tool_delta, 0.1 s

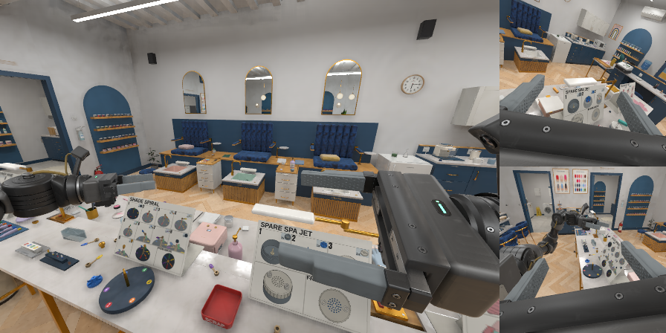R 60 106 172, -91 7 41, 39 -23 89, 110. L -272 185 439, 86 7 51, 51 -16 -84, 110. Base. Head 24 18. Camera 715, 0 31 95, 100 0 0

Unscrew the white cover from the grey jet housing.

R500500500 L500499500 B504500477
